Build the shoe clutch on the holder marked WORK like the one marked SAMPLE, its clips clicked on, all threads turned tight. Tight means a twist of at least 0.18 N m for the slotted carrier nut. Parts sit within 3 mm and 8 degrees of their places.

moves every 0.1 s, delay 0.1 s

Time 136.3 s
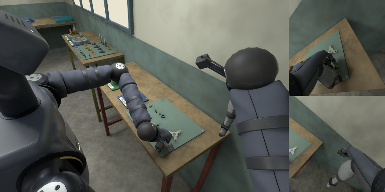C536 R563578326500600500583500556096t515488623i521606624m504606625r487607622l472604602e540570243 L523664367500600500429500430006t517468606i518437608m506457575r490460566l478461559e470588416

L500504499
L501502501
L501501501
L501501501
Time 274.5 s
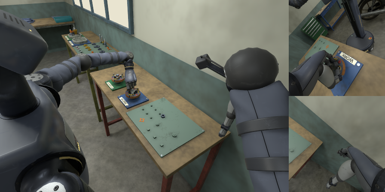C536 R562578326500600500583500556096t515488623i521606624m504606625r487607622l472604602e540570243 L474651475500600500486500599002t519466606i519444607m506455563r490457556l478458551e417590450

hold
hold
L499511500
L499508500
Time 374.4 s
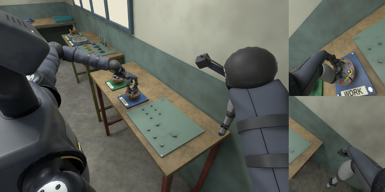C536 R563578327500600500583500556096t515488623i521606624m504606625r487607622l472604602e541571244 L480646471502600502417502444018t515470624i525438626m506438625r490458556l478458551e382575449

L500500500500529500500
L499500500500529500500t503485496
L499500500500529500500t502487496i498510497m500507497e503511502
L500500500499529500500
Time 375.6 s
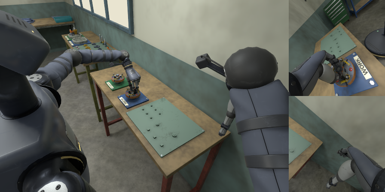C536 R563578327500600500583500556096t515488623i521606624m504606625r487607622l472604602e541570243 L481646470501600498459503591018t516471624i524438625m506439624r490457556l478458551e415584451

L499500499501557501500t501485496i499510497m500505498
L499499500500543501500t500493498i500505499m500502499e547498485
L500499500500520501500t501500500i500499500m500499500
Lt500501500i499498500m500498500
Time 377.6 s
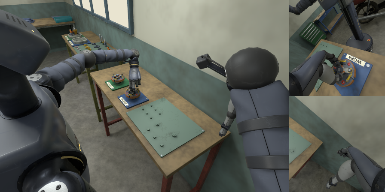C536 R563578327500600500583501556096t515488623i521606624m504606625r487607622l472604602e541570243 L481646471500600498476502597031t515476624i523431626m506431625r490459566l479460559e414584451

L499499499500445499500
L499500499500445499500
L500499499500450499500e451492496
L500499500500457499500
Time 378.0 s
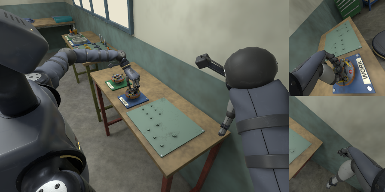C536 R563578327500600500583500556096t515488623i521606624m504606625r487607622l472604602e541570243 L480646471501600499413501549031t515476624i523431626m506431625r490459566l479461560e390581451

Re500500501 L500500500500461499500e474489495
L500500499500464499500
L500499499500467499500
L500500499500469500500
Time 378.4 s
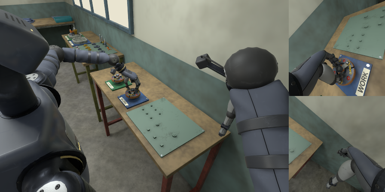C536 R563578327500600500583500556096t515488623i521606624m504606625r487607622l472604602e541570243 L480645471502600500400502495031t515476624i523431626m506431625r490459566l479461560e381578449

L500500499500469500500
L500500500500467500500
L500500500500465500500
L501500500500463500500
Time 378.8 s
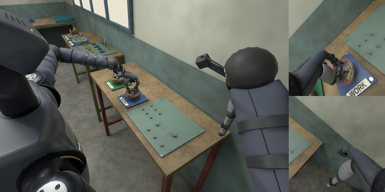C536 R563578327500600500583500556096t515488623i521606624m504606625r487607622l472604602e541570243 L480646470502600501414502449031t515476624i523431626m506431625r490459566l479461560e381577449

L501499501500458500500
L501499501500453500500
L501500500501449500500
L501501500501446500500
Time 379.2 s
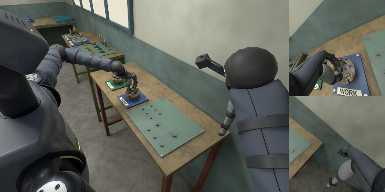C536 R563578327500600500583500556096t515488623i521606624m504606625r487607622l472604602e541570243 L480645470501600502454502411031t515476624i523431626m506431625r490459566l479461560e389578451

L501500500500445500500e553499501
L501500499499445501500
L500499499500446501500
L500500499500446501500e545508493
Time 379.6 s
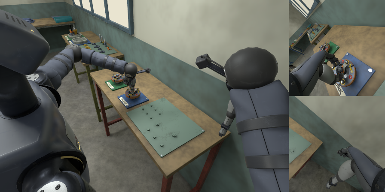C536 R563578327500600500583500556096t515488623i521606624m504606625r487607622l472604602e541570243 L480645471500600503532502405031t515476624i523431626m506431625r490459566l479461560e410578452

Re500500500 L500501499499445501500e543500490
Re500500500 L500501499499448501500e540490488
L501501500500464500500e526490491
L501501500500482500500t500497500i500504500m500503500
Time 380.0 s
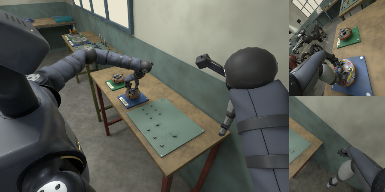C536 R563578327500600500583500556096t515488623i521606624m504606625r487607622l472604602e541570243 L480646470497600501591503458031t515476624i523431626m506431625r490459566l479461560e429578448

L499502500500494500500t500495500i500506500m500505500e504498498
Lm500505500
Lt500496500i500506500m500505500
Lt500501500i500506500m500505500
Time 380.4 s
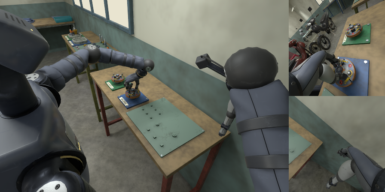C536 R563578327500600500583500556096t515488623i521606624m504606625r487607622l472604602e541570243 L480646470497600501596503473023t515473624i523436626m506435625r490459566l479461560e432577447

Li500501500m500505500
Lt500498500i500503499m500501500
Lt501490498i499505498m500502498l500499499
Lt502484496i499508497m500504497r500500497l501500497
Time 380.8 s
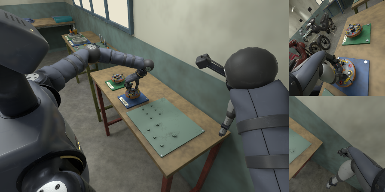C536 R563578327500600500583500556096t515488623i521606624m504606625r487607622l472604602e541570243 L480646470497600501596503473020t515473625i524438626m506438625r490459566l479461560e432577447

Lm500505498
L500500500500502500500i499508498l501499497
L500500500500521500500r500500497l501500497
L500500501500544500500t501487497
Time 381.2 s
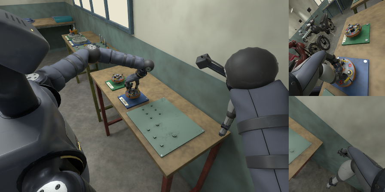C536 R563578326500600500583500556096t515488623i521606624m504606625r487607622l472604602e541570243 L480646470497600501595503468018t515471624i524438626m506438625r490459563l479461556e432577447

L499500501500555500500m500506498r500500497l500500498e466485509
L499500500500556500500t501485496i498510497m500507497r499500497l500500498
L500500500500556500500t502483495l500500498
L500500500499557500500t502481494i498511496m499508496r500499497l500499498e448497506
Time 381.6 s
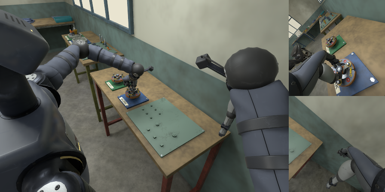C536 R563578326500600500583500556096t515488623i521606624m504606625r487607622l472604602e541570243 L480646470499600503542503409018t515472624i524438626m507439625r490460559l479461553e418572450

L500500500499557500500r500499498
L500500499500556500500t502483495i498510497m499507497e447501499
L499500499500553499500t502482494i498511496m500507497r500499499l500499499
L499500499499549499500i498512496
